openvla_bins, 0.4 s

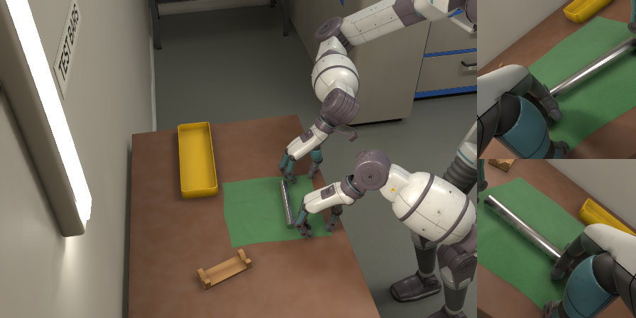R 196 51 1557, 4 76 64, -97 18 -14, 35, tips 21 31 153, 30 86 154, 6 86 154. L 222 187 1396, 4 76 65, 100 -6 1, 34, tips 21 -31 153, 29 -86 155, 6 -86 154. Base. Camera 1897, -4 -76 -65

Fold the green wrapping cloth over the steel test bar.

124 129 127 128 128 128 21 128 136 126 128 121 127 128 124 128 123 126 126 128 128 128 17 129 115 125 128 137 126 128 133 127 128 128 128
